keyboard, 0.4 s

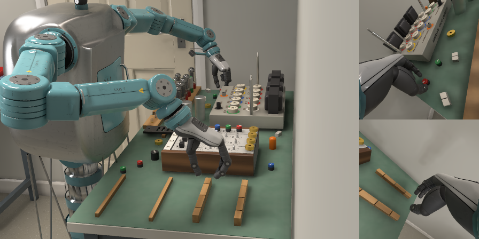R 36 510 989, -1 100 0, 97 1 -23, 30, tips 15 24 124, 24 69 126, 6 69 125. L 146 610 1971, 0 100 1, -67 -1 75, 15, tips 15 -26 124, 15 -68 125, 7 -43 74. Base. Camera 643, -2 36 93, 100 6 0

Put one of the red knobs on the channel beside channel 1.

L> a1 f9
